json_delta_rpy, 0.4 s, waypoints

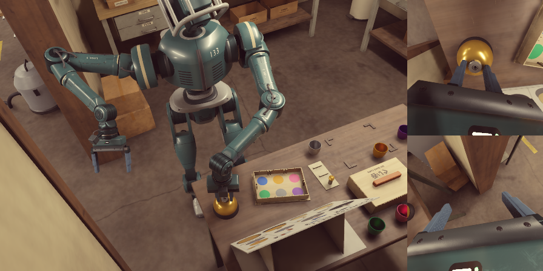R 382 -406 206, 56 -15 -82, -26 -97 1, 110. L 535 -30 76, 0 0 -100, 24 97 -1, 37. Base. Camera 1180 -122 1145, -67 6 -74, 21 97 -11

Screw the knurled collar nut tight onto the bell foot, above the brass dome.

{"right": {"position": {"x": 0.0, "y": 0.0, "z": -0.1}}, "left": {"position": {"x": -1.0, "y": -0.2, "z": 0.0}, "rotation": {"roll": 0.4, "pitch": 0.1, "yaw": 54.9}}}
